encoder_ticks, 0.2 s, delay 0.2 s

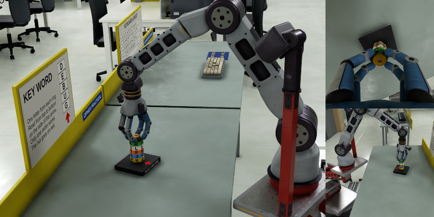R joints -23 28 99 0 54 121, 800 221 121, 0 0 -100, -14 -99 0, 23, tips 19 -19 146, 18 19 147, -18 19 146, -18 -19 146. Torso joints 388. Base. Camera -369 1360 883, 62 -69 -38, -75 -66 -5
1781,2361,3176,2048,2658,3430,23,19,-19,146,18,19,147,-18,19,146,-18,-19,146,388,0,0,2048

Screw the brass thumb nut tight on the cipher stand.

1781,2361,3176,2047,2660,2795,23,19,-20,146,18,20,146,-18,20,146,-18,-20,146,388,0,0,2048
